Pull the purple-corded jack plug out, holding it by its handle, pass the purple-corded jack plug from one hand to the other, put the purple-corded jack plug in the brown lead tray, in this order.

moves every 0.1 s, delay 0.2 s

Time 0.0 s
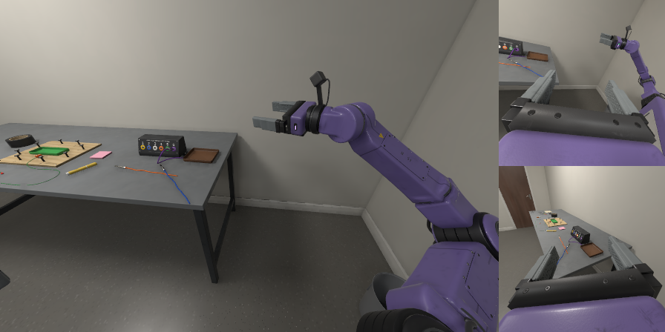C532 R511533374421507561559479578094e612576301 L427546278550507586586487451094e381594167

hold
B503500499
B512500498
B524500495
B536500493
B546500491
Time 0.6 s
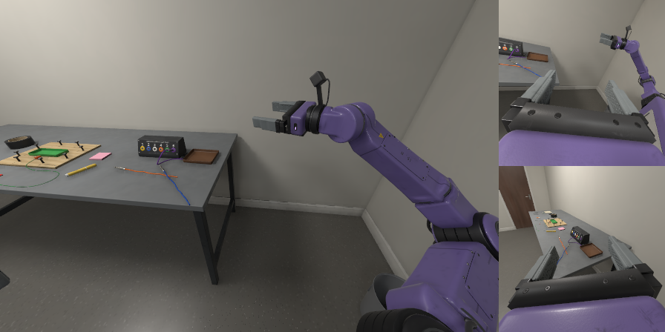C532 R511532374421507561559478578094e612576301 L427546278550507586586487451094e381594167

B555499489
B562499487
B567499487
B568499488
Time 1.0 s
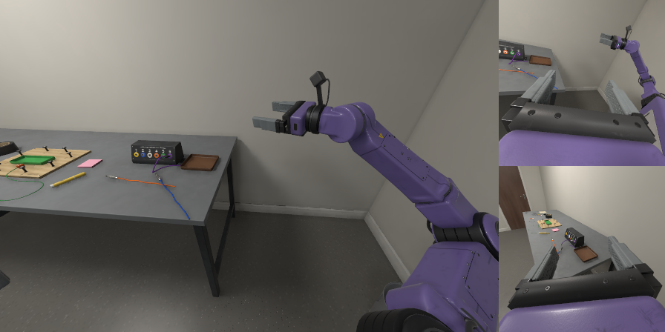C532 R511533374421507561559478578094e613576300 L427546278550507586586487451094e383594164

B568499487
B565499488
B560499489
B553500490
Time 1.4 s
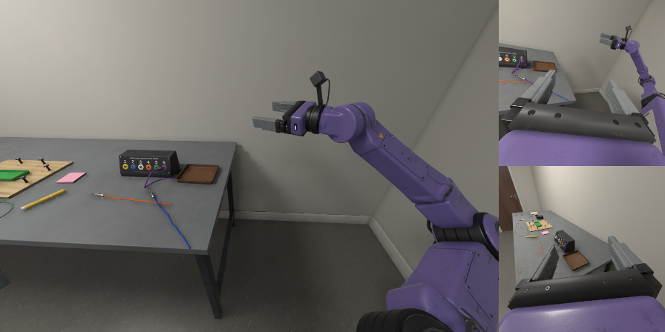C532 R511533374421507561559479578094e613576298 L427546278550507586586487451094e383594164

B544500492
B533500493
B521500495
hold
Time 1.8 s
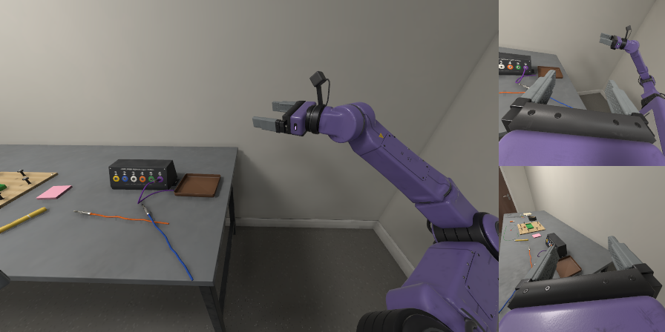C532 R511533373421507561559479578094e612576301 L427546278550507586586486451094e381594167

hold
hold
hold
hold
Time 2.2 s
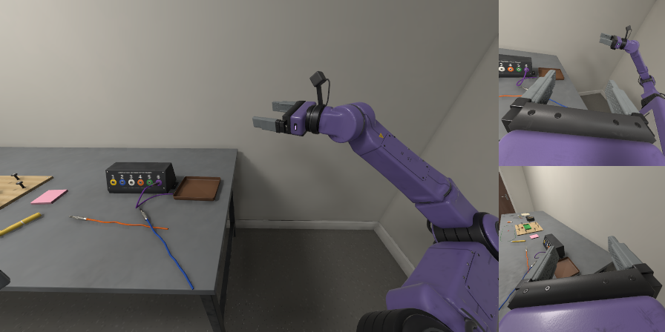C532 R511533374421507561559479578094e612576301 L427546278550507586586487451094e381594167

L499502505499500500495
L498504508498499500490
L495508517496498500500
L492513527493496499496
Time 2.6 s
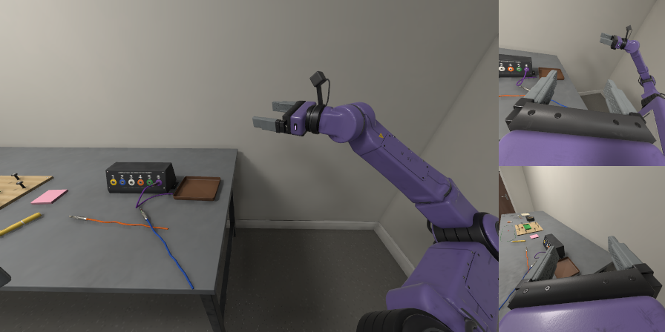C532 R511533374421507561559479578094e612576301 L427546279550507586586486451084e381594167

L490518538491495499500
L488523546488494499495
L486526552487493499500
L484528556486493499495
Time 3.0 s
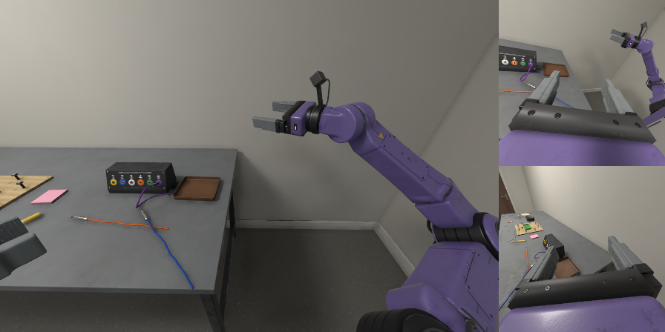C532 R511533374421507561559479578094e612576301 L424551289546515587588482456075e378586171

L484528558486492499500
L484528558486492500495
L484528557486492500500
L484529557486492499495
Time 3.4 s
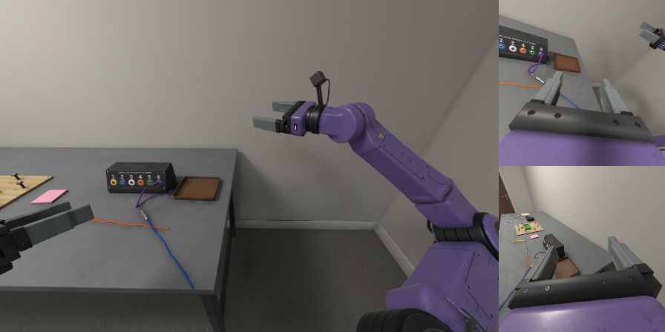C532 R511533374421507561559479578094e612576301 L419561310539530587591474468065e374570182

L484529557486492499500
L484529557486492499495
L484528557485492499500
L484528557485492499496
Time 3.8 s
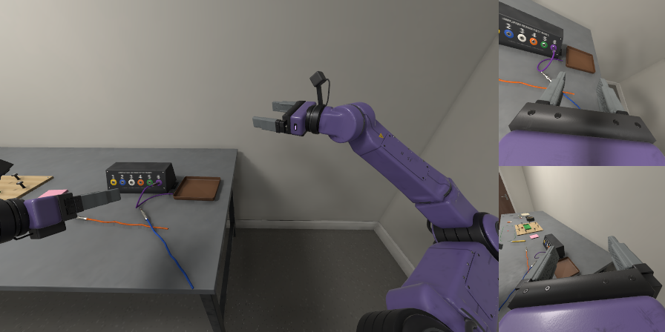C532 R511533374421507561559479578094e612576301 L413572330532545583593469481055e374556201

L484528556486492499500
L485529556486492500495
L487530553487492500500
L491530549487492499495
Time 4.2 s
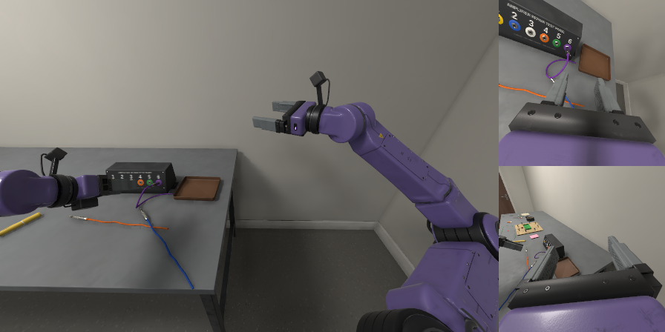C532 R511533374421507561559479578094e612576301 L407582351525560576594466496046e379550223

L495529540489493499500
L499525531491494500495
L500519521494496500500
L501513513496497500500
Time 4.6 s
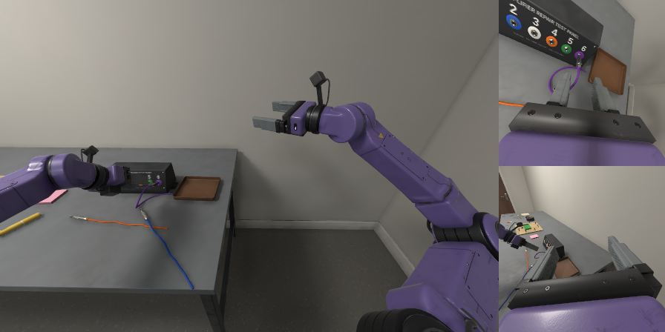C532 R511533374421507561559479578094e612576301 L404593367520571568593465509036e389552244

hold
hold
L500500500
hold
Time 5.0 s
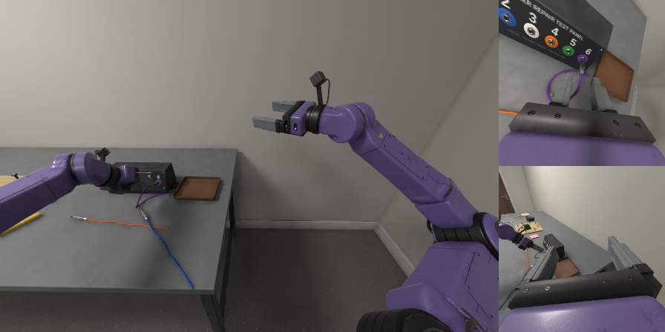C532 R511533374421507561559479578094e612576301 L405597372518574565593466514036e394555252

hold
L500502502500500500497
L500505505500500500494
L502510509
L502515513500500500497
